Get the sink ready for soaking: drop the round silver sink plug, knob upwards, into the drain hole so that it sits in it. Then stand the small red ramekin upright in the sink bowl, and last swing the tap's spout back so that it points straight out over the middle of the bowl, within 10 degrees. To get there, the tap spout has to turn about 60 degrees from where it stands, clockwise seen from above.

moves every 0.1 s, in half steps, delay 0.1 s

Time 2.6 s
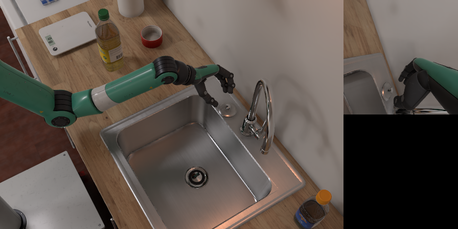C557 R537796464551581470563488577048t521524653i530592655m506592655

R508510503
R502502500
hold
hold
R500502498t500501500i500499500m500499500
R506512494t500505500i500494500m500495500
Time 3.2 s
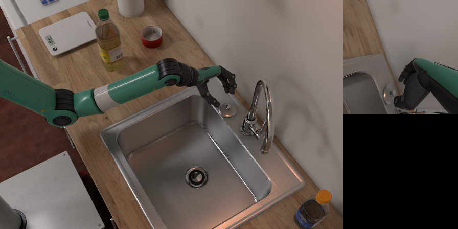C557 R538799465551581472563487577048t521524653i530592655m506592655

R513524489
R519532487t500505500i500494500m500495500
R519536487t500504500m500496500
R515528489t500505499i500495499m500498499
R512518493t500501500i500499500m500498500
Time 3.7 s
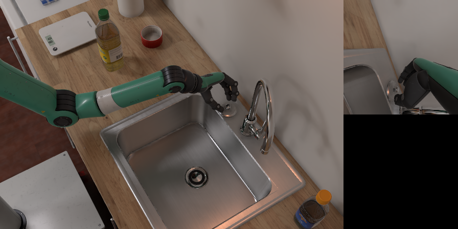C557 R542807462551581471563488577035t522530653i530585655m506585654

R508508495t500504499i500497499
Rt501509498i500495498m500497499
Rt500500501i500501500m499500500
Rt499497501m500501500
Rt499495501
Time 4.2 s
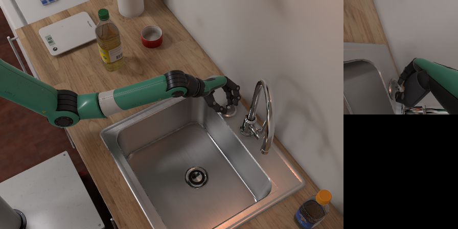C557 R544808461551581472563487577027t522535653i530581654m505583654

Rt500502500i500499500m500498500
Rt500509500i500492500m500492500
Rt500512500i500489500m500489500
Rt500504500i500495500m500496500
Rt500501499i500501499m500502500
